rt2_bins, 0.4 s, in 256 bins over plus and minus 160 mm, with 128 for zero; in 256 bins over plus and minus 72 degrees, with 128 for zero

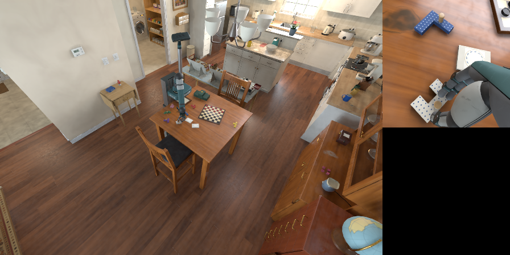R 361 -279 49, -35 -46 -81, 23 80 -56, 30, tips 16 26 124, 24 67 125, 6 75 126. Base. Camera 1408 -1220 1535, -44 49 -76, 73 68 1

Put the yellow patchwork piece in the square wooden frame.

0 128 128 129 128 128 128 186 128 128 128 128 128 128 128 123 128 128 128 128
